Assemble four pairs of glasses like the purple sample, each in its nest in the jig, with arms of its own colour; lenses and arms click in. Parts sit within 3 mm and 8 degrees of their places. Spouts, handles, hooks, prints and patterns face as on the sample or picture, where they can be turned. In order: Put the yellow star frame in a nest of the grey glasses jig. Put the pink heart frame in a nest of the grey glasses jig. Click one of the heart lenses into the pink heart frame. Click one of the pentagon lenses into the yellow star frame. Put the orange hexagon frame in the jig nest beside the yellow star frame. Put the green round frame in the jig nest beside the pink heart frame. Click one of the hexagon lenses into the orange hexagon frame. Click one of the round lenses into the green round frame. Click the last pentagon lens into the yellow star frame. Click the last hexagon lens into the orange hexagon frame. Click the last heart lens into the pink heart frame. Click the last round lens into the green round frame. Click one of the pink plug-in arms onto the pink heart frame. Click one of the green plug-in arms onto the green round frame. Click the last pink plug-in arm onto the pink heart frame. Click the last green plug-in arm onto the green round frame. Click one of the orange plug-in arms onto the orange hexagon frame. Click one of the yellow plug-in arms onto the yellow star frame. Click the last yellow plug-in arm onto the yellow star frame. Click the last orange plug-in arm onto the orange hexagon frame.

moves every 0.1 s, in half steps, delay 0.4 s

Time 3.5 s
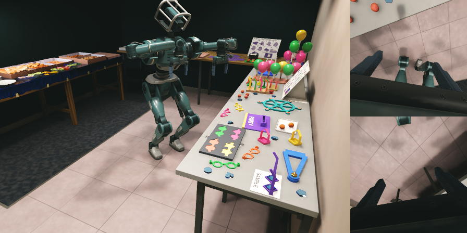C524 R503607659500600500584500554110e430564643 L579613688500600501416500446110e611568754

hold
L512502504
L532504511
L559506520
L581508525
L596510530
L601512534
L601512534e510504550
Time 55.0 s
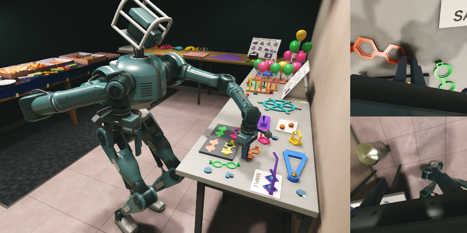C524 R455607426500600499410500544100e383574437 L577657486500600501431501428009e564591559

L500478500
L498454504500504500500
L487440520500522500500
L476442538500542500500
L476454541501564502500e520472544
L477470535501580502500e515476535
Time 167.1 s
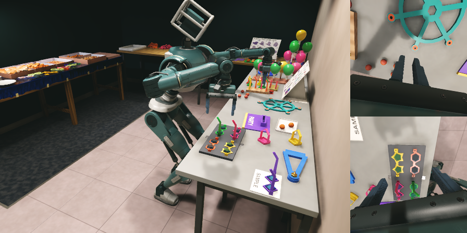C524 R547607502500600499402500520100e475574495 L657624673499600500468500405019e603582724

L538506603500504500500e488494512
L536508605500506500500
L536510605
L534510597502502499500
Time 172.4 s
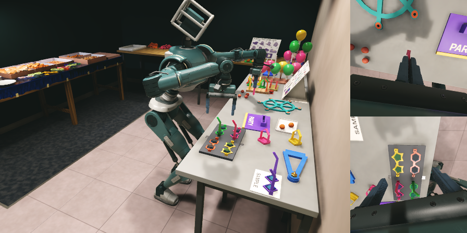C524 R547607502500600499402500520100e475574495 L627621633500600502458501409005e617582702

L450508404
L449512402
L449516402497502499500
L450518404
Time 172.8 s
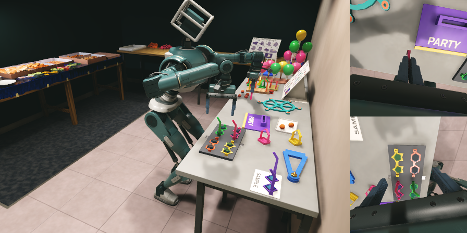C524 R547607502500600499402500520100e475574495 L616622611499600501458501409005e622582681

L450520404
L450522404
L450522404500502500500e466502406
L452520407e459494408
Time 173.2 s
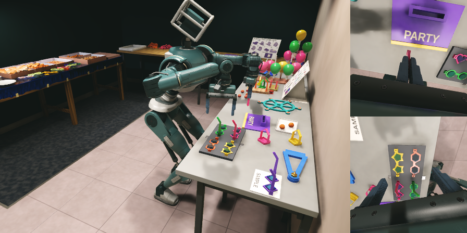C524 R547607502500600499402500520100e475574495 L604626588500600501456501410005e621583659

L457518416
L461516425
L470512441
L478510457
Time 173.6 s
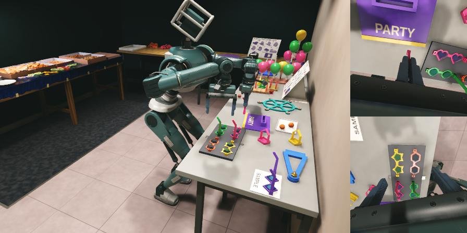C524 R547607502500600499402500520100e475574495 L594630567499600501456501410005e614584638

L488506477
hold
hold
hold
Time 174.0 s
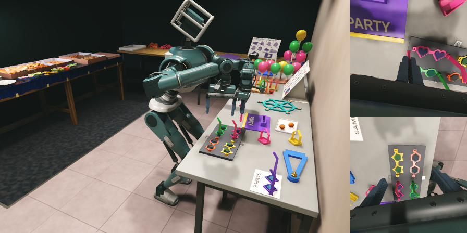C524 R547607502500600499402500520100e475574495 L588633555500600501456501410005e606584626

hold
hold
hold
hold
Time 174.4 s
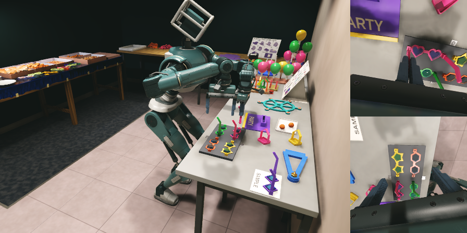C524 R547607502500600499402500520100e475574495 L587633553500600501456501410005e606584625

L498498501
hold
L500500500
hold
L500506500
L500518500499500498500
L500526500
L500526500
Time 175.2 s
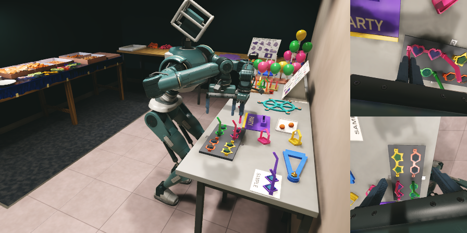C524 R547607502500600499402500520100e475574495 L587633553500600501456501410005e606584625

L500522500
L502516499
L502512499
L500514500
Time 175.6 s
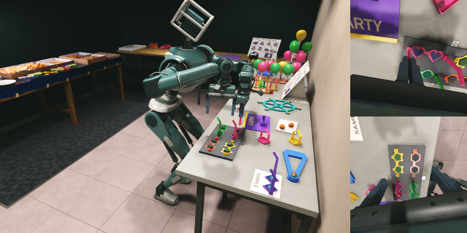C524 R547607502500600499402500520100e475574495 L587637553500600500456500410005e606587625

L500516500
L500518500
L500522500
hold
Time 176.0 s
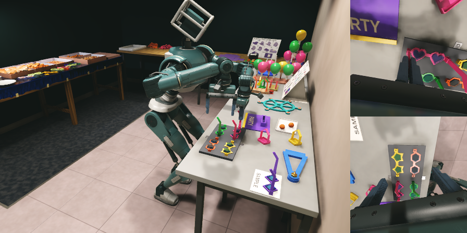C524 R547607502500600499402500520100e475574495 L587641553500600500456501410005e606588626

hold
L500512500
L500504500
L500502500
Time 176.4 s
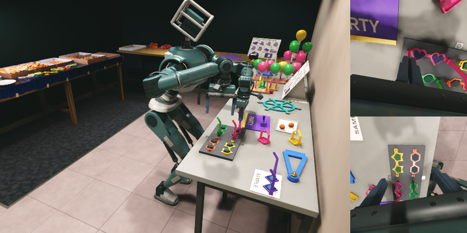C524 R547607502500600499402500520100e475574495 L587641553500600500456500410005e605589625

L500502500500500500514
hold
L500500500
hold
L500496500
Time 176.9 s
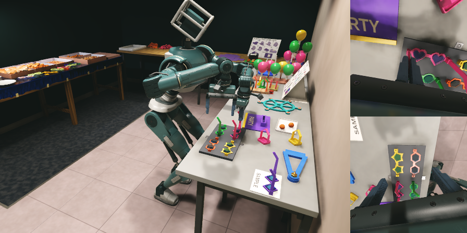C524 R547607502500600499402500520100e475574495 L587641553500600500456500410005e606589626

L500478500
L501454502
L503424505e504456500
L507406512e509446506
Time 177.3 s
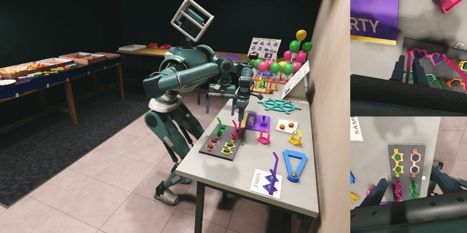C524 R547607502500600499402500520100e475574495 L587641553500600500456500410019e606589626

L517404527499500498500e517448520
L528414546e528444541
L539432567499498498500e539444567
L550454584501498497500
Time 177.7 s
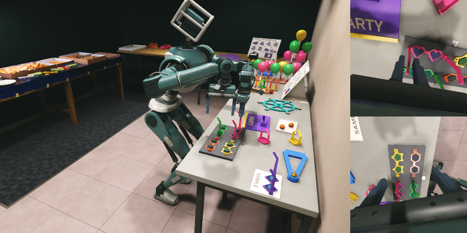C524 R547607502500600499402500520100e475574495 L587629554500600500456500410019e607581626

L554474591500500496500e542476591
L555490593498500497500e538474603
L559498595498498497500
L559500595
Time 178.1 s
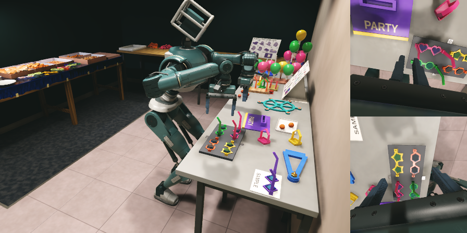C524 R547607502500600499402500520100e475574495 L594612565502600499456500410019e614571639

L559500595501498497500
L556500595500498496500
L556500595500500496500
L556500595498500497500e494506605
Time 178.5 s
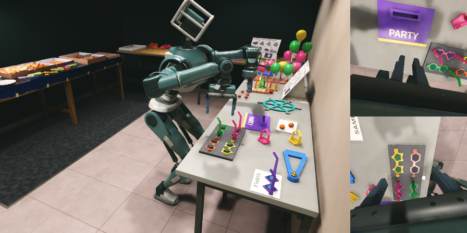C524 R547607502500600499402500520100e475574495 L606610586505600498457500410019e621568662

L556500595498498497500e487504600
L557500596500498496500e481508594
L558500594500498496500e475512593
L558500594500498496500e471512586
